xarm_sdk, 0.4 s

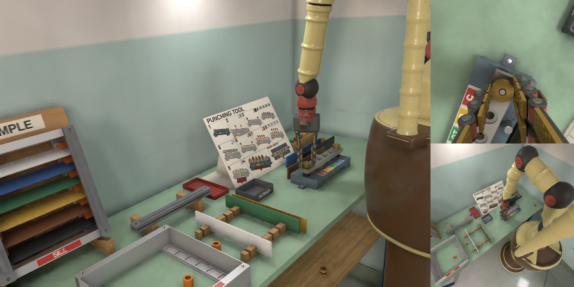R 439 122 919, -1 0 -100, 69 72 -1, 30. Base. Camera -640 997 1483, 86 -40 -33, -44 -89 -7
arm.set_servo_cartesian([439.4, 121.6, 919.1, -179.5, -0.2, 136.4])
arm.set_gripper_position(193)
base.move(0.0, 0.0, 0.0)

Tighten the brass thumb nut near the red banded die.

arm.set_servo_cartesian([439.7, 123.6, 919.4, -179.9, -0.2, 136.5])
arm.set_gripper_position(278)
base.move(0.3, -0.1, 0.0)
